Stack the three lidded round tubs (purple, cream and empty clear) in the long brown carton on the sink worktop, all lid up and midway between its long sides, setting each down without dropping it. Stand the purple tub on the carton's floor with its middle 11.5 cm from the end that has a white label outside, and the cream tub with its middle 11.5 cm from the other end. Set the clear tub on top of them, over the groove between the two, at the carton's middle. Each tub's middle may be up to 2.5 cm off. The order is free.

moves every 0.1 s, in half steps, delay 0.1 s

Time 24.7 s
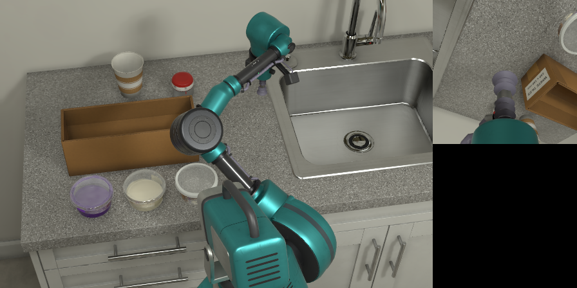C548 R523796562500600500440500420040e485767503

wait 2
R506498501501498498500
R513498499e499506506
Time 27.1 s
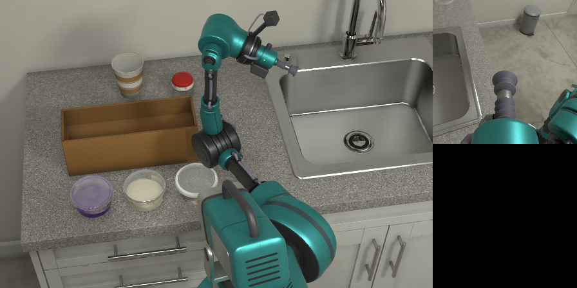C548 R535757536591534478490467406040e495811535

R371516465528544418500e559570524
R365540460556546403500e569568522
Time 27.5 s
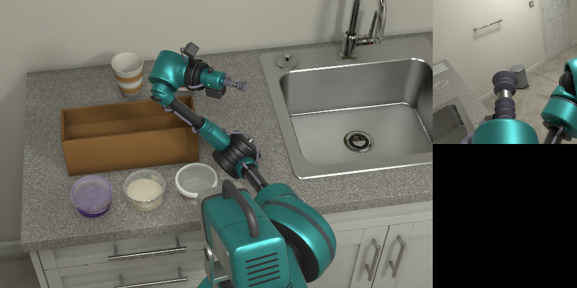C548 R506763528585483451452514413040e507827540

R386604432605532376500e567530512
R394624424606530374500e561514512
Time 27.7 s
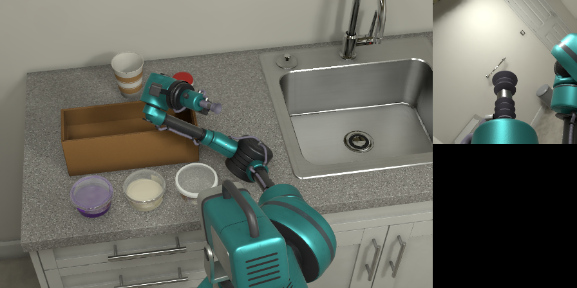C548 R493773521566470431461565435040e515832542

R407634419602534394500e550496511
R425624418592536440500e526472511
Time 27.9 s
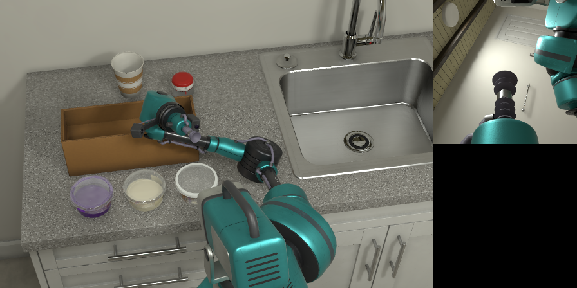C548 R482787512545475414494595469040e522834543

R439606425587534486500e505454513
R449592442584526518500e492440512
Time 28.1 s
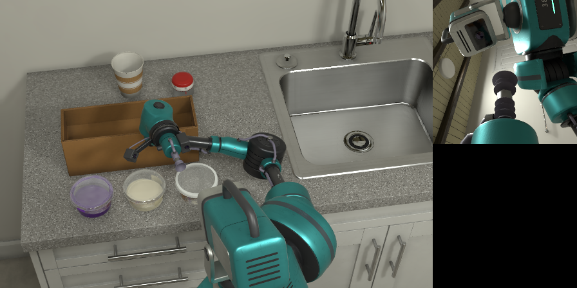C548 R474801503532498405508600501040e525832544

R455586469582518532500e493436510
R457582494580512538500e497436507
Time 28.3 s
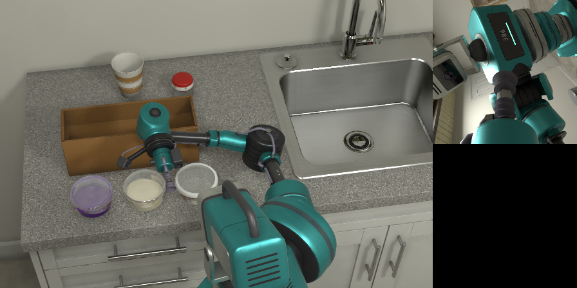C548 R469811498523529407501595530040e524827545

R459578514576506536500e496438505
R461568533573502533500e501442503
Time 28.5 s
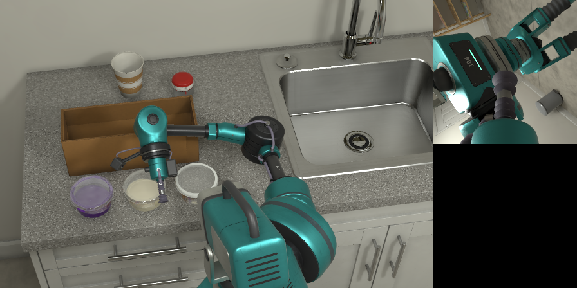C548 R464820498514557419490582556040e523820546

R465558548569500531500e502448501
R470546559566496529500e503452499
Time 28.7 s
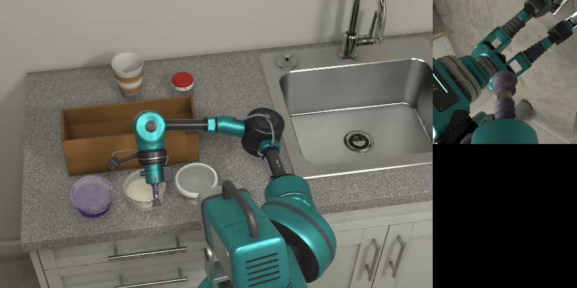C548 R460828502506578437482563576040e523814546

R473536565562494523500e505456498
R477524566556494521500e503458497
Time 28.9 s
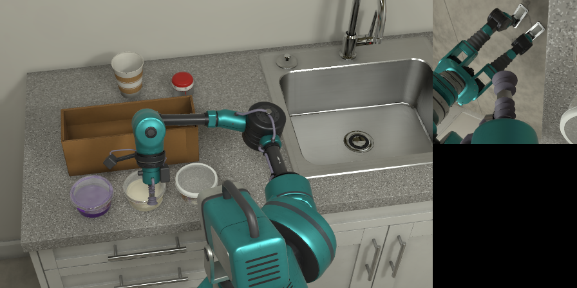C548 R457833509499591458474541588040e523809546

R480516565551494518500e508462497
R485508563546494514500e508470497
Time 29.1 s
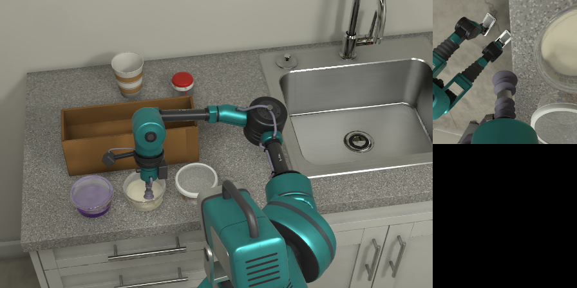C548 R455835516493597477470520593040e524804546

R487502558542494510500e504472495
R491500551534494507500e508476497
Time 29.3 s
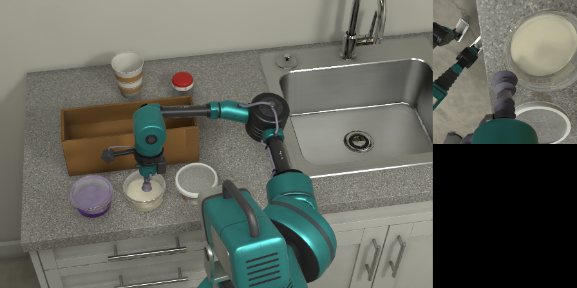C548 R453836523489599493467503595040e525801545

R493496541528494506500
R495496531522496505500
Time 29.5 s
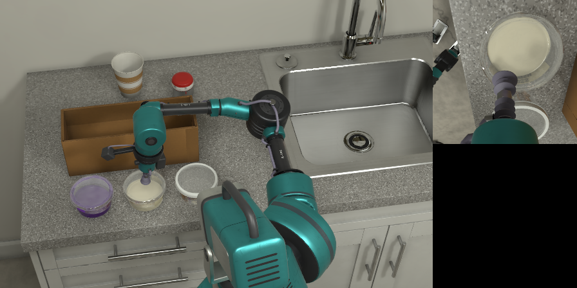C548 R452836528487599505465491593040e525798545

R497496521514498504500
R500498511508500501500
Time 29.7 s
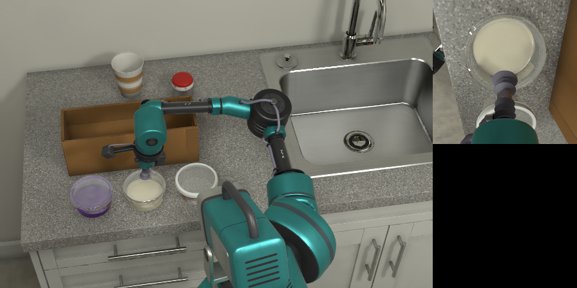C548 R452835531485598512464484592040e526797545

hold
R500500500
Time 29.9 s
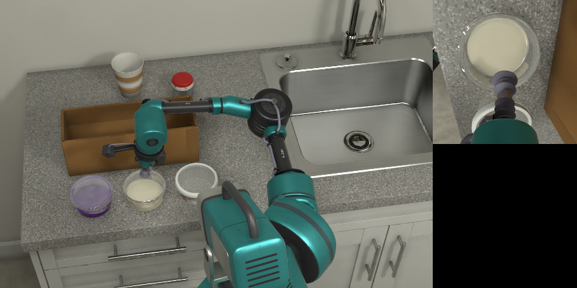C548 R452835532484598514464481592040e526797545

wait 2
R498514499
R497530501
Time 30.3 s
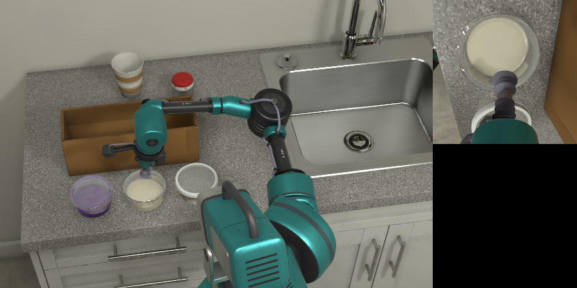C548 R452835532484598514464481592040e526797545

R497540503
R494542504
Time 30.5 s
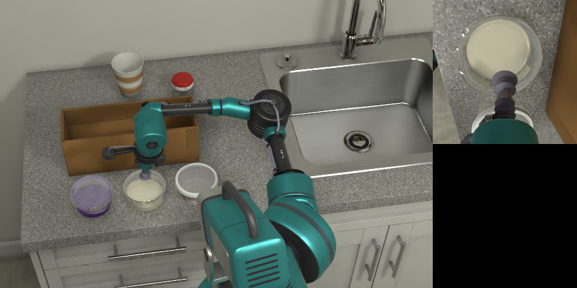C548 R451838532485598514464481592040e526798545

R494534504
R497522503
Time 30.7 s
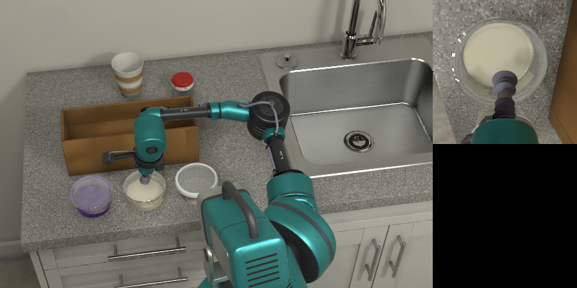C548 R451843533485598514464481592040e525800545

R497514503
R497510503
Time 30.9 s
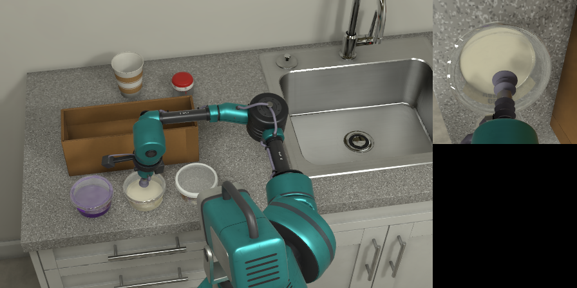C548 R450846533485598514464481592040e525801545

R497508503
R497508503
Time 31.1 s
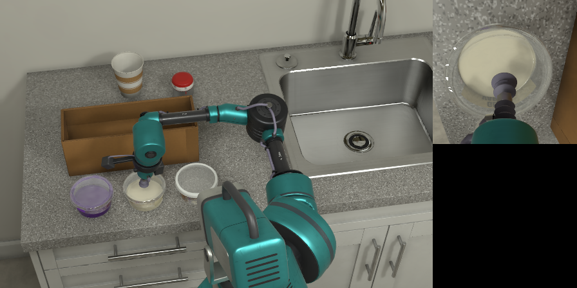C548 R450846534485598514464481592040e525802545

hold
hold
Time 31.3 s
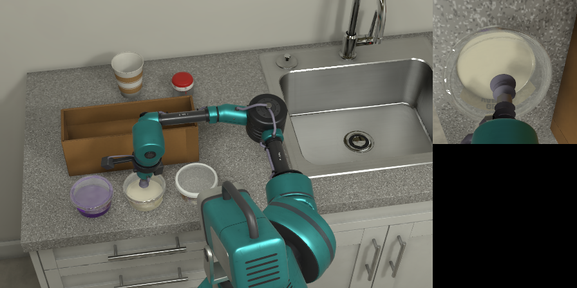C548 R450847534484598514464481592040e524802545

R500504500500500500460
hold
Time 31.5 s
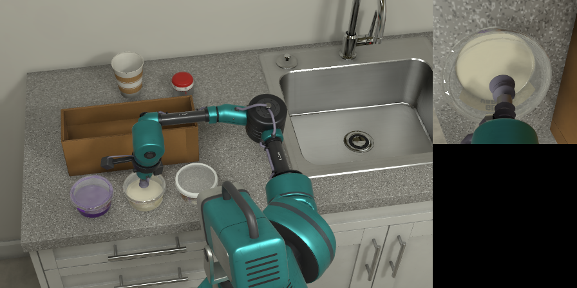C548 R449847534484598514464481592040e524802545

hold
hold
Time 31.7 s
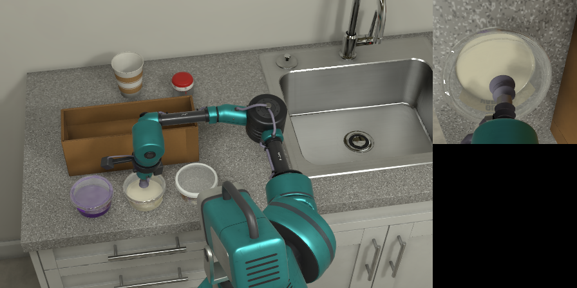C548 R449847534484598514464481592000e524802545

hold
hold
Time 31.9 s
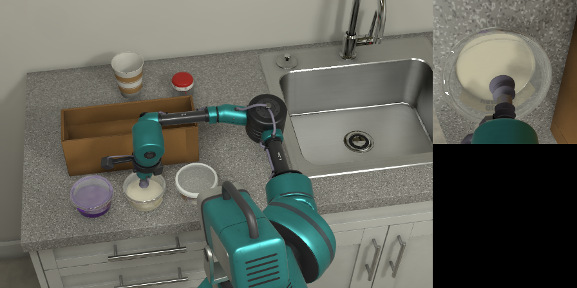C548 R449847534485598514464482592000e524802545

hold
hold
R500484500e503486499
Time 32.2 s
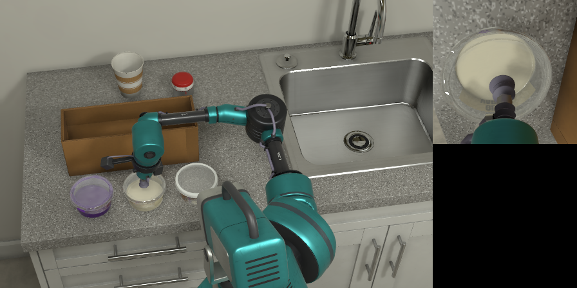C548 R449847534485598513464482592000e524802545

R500462500
R500434500
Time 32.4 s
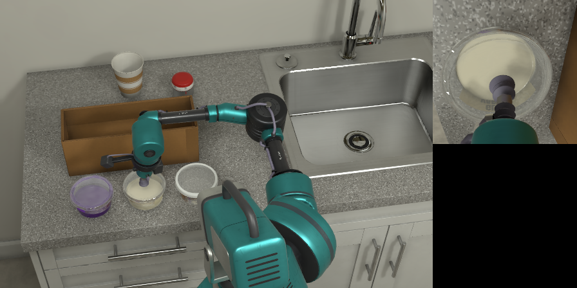C548 R449845534485598514464482592000e524801545

R500414500
R499400502504500500500
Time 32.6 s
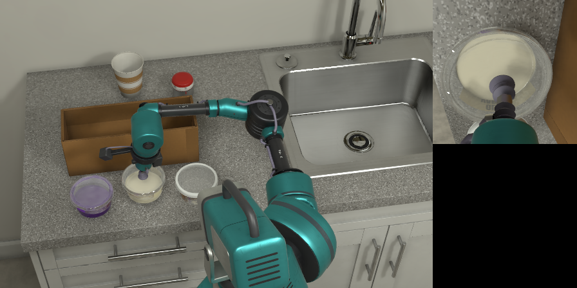C548 R450837534485598514464482592000e524798545

R496398505508500501500
R485402519513500501500
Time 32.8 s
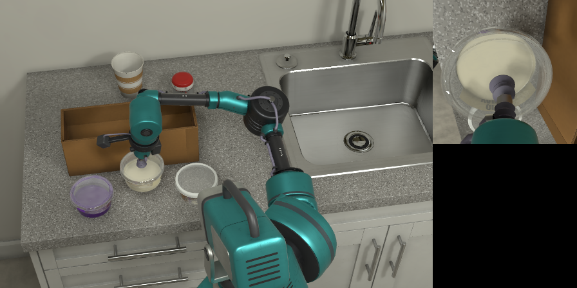C548 R449826534485598516464480591000e524794544

R472412538513500501500e475454478
R459438558513500501500
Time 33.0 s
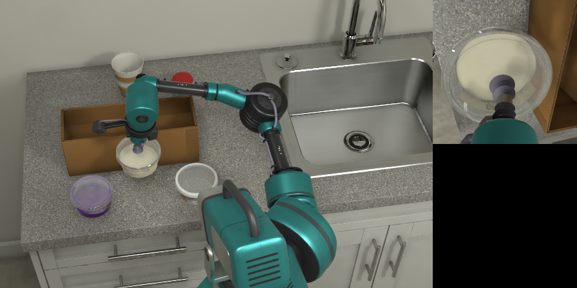C548 R447815537484597520464476590000e522789542

R450460574514500502500
R441482583514500502500
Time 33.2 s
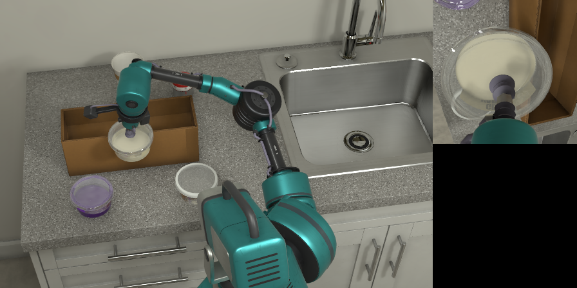C548 R442809544484596524464472589000e518785539

R440496585514500502500
R442500581514500502500
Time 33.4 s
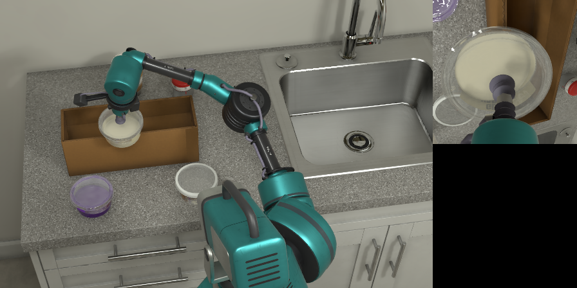C548 R436808553484595528464468588000e512784537

R447502575512500503500
R459502558508500501500
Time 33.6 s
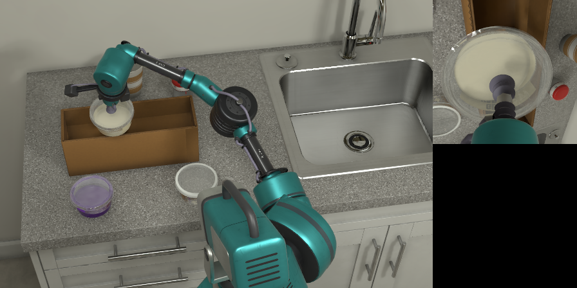C548 R430807562484593532465464586000e505785534

R472502538506500501500
R487502520
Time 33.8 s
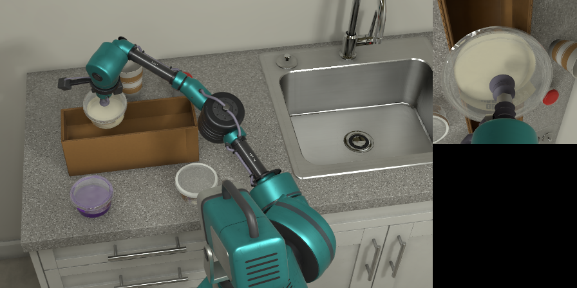C548 R426808568484593534465463586000e498785530

hold
hold
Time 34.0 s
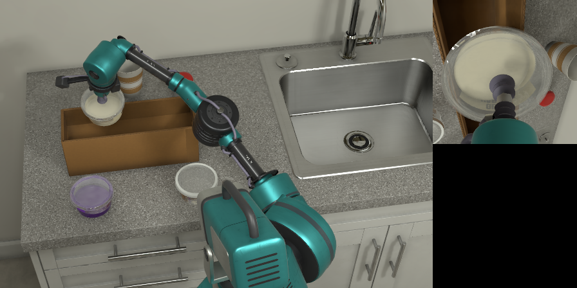C548 R425808569484592535465461585000e495786528

hold
hold
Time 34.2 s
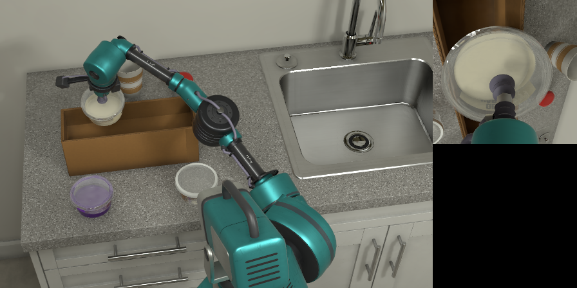C548 R425808569483592535465461585000e495786529

R500520500501500503500
R503542499502498505500
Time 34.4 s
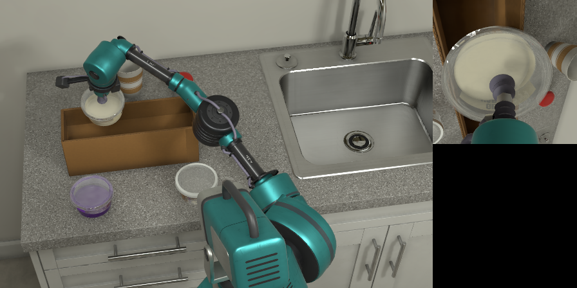C548 R425808569483592535465461585000e495786529

R503552503498498504500
R500550509493500501500
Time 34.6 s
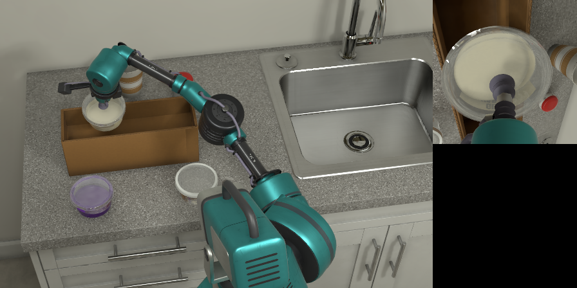C548 R425814569481592536465460585000e498788532

R497548507489500500500
R499542508487500499500
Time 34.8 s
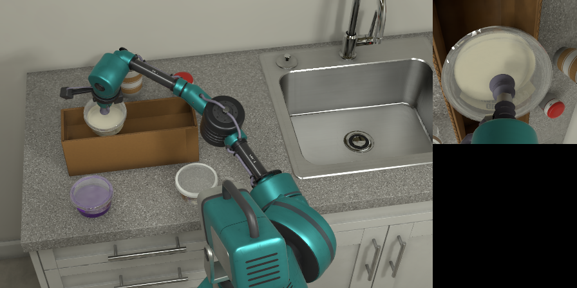C548 R425819570482593532465463586000e498791533

R500528504496500500500
R498516499504500502500
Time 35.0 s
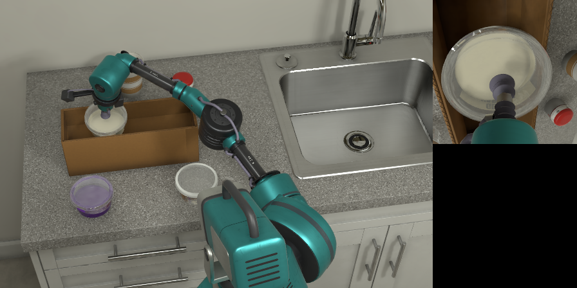C548 R425824571482594528465467588000e497794533

R499508497508500501500
R501508498508500501500
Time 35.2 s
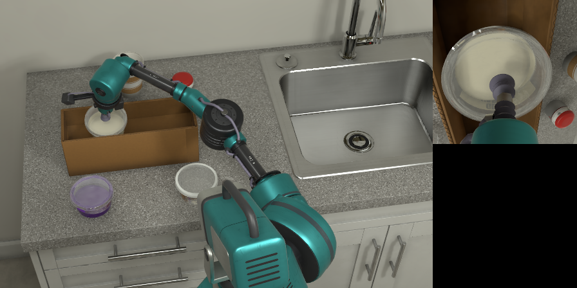C548 R425825571481593530465465587000e498794534

R501508498508500501500
R502506496508500501500
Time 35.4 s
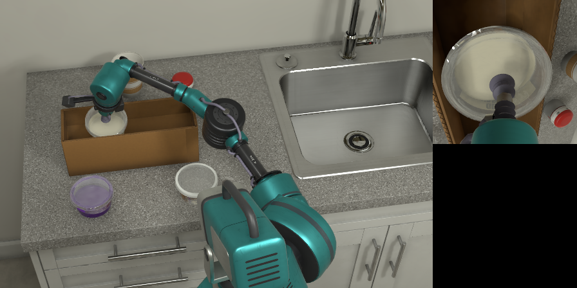C548 R425826571481592533465462586000e499795535

R502506496506500501500
R501506498505500502500
